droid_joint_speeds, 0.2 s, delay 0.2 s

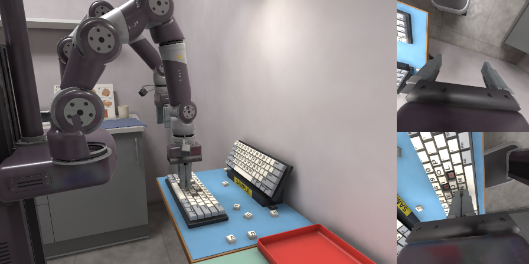R joints -6 21 23 126 -1 9 -76, 332 -162 49, 0 0 -100, -99 14 0, 6. L joints -2 3 26 109 0 42 2, 383 178 177, 0 0 -100, 0 100 0, 94. Torso joints 695. Base. Camera 67 -816 369, 42 88 -22, 90 -44 -2

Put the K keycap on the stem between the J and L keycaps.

[0.57, 0.31, -0.17, -0.51, 0.04, 0.37, 0.37, 0.75, 0.00, 0.00, 0.00, 0.00, 0.00, 0.00, 0.00, 0.00, 0.001, 0.000, 0.000, 0.00]
